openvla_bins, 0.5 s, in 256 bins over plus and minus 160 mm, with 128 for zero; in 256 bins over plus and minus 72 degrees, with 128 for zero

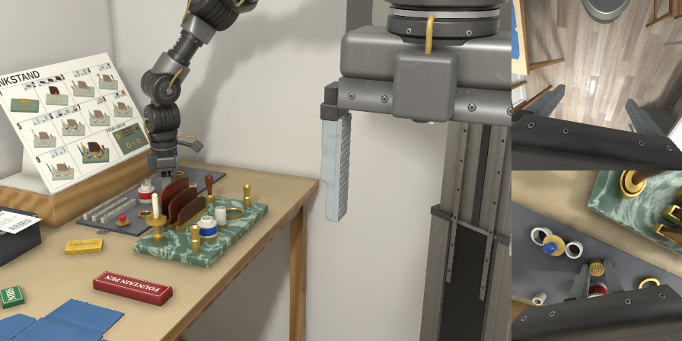R -228 65 1515, 1 94 34, 22 33 -92, 26. L 112 31 392, 1 94 34, 89 15 -43, 110. Base. Camera 1398, -1 -94 -34

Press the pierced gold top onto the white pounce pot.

136 81 99 128 120 124 37 128 128 128 128 128 128 255 128 128 128
